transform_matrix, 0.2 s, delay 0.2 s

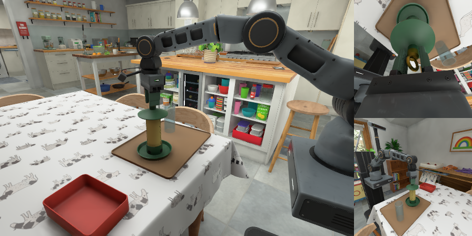R 664 57 227, 1 0 -100, 82 -57 1, 29. Camera 290 600 444, 41 -82 -40, -89 -45 1
matrix: 0.567 0.824 0.006 0.664 0.824 -0.566 -0.003 0.057 0.001 0.006 -1.000 0.227; gripper: 0.029

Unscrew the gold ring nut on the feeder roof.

matrix: 0.566 0.824 0.005 0.664 0.824 -0.566 -0.003 0.057 0.001 0.006 -1.000 0.229; gripper: 0.015
